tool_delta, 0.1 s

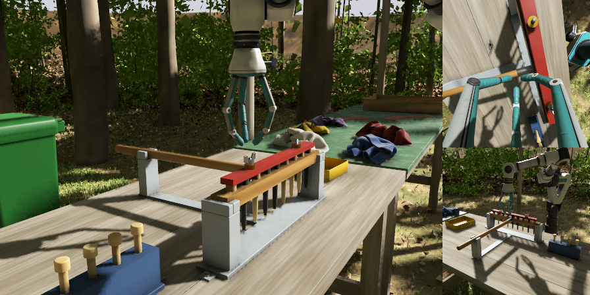R 57 173 877, 0 100 1, 15 1 -99, 24, tips 0 -19 199, 16 9 199, -16 9 199. Base. Camera 369, 0 21 98, 100 1 0

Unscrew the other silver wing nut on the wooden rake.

R488567475499500515501t500500500i500500500m500500500 B500500500
